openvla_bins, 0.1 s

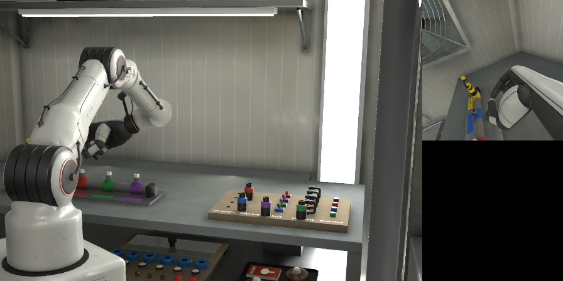R -428 49 1725, -61 68 -40, -65 -14 75, 0, tips 24 50 154, 26 80 157, 9 64 89, -15 60 80, -32 59 72. Base. Camera 472, 1 -98 -19

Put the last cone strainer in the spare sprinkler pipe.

123 127 127 124 135 135 0 128 128 128 128 128 128 128 128 128 128 128 128 128 128 128 128 128 128
